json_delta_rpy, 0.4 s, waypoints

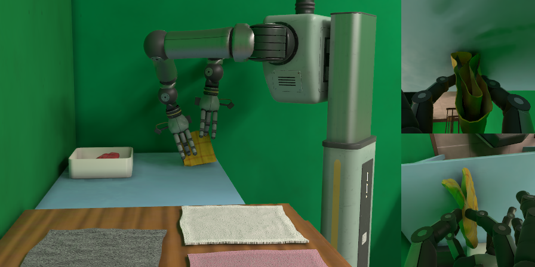R 464 -31 132, 10 9 -99, -63 78 1, 0, tips 0 -16 145, 23 77 145, 0 2 146, -23 77 145. L 518 13 61, -20 -28 -94, 65 -76 9, 24, tips 0 23 145, 23 -103 129, 0 -19 147, -23 -102 129. Base. Camera -614 1600 425, 55 -82 -15, -83 -56 0

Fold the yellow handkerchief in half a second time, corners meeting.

{"right": {"thumb": {"thumb_x": 0.0, "thumb_y": 7.0, "thumb_z": -2.4}, "index": {"index_x": 0.0, "index_y": 0.4, "index_z": -0.1}, "middle": {"middle_x": 0.0, "middle_y": -9.3, "middle_z": -4.4}, "ring": {"ring_x": 0.0, "ring_y": 0.1, "ring_z": -0.1}}, "left": {"position": {"x": 0.3, "y": -1.2, "z": -3.6}, "grip": 0.05, "thumb": {"thumb_x": 0.0, "thumb_y": -9.3, "thumb_z": 0.0}, "index": {"index_x": 0.0, "index_y": 0.2, "index_z": 0.4}, "middle": {"middle_x": 0.0, "middle_y": 9.5, "middle_z": 0.0}, "ring": {"ring_x": 0.0, "ring_y": 0.4, "ring_z": 0.5}}}
